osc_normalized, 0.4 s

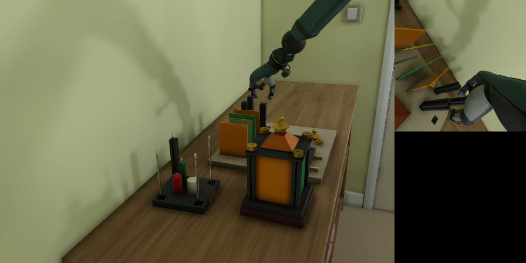R 458 -512 952, -16 -28 -95, 88 -48 0, 21, tips 15 22 124, 15 72 125, 7 44 74. Base. Camera 750 738 1353, -4 -92 -38, -100 6 -6

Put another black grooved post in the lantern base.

[0.000, -0.004, -0.023, -0.008, 0.000, -0.012, 0.57, 0.000, 0.000, 0.000, 0.000, 0.000, 0.000, 0.000, 0.000, 0.000, 0.000, 0.000, 0.000]
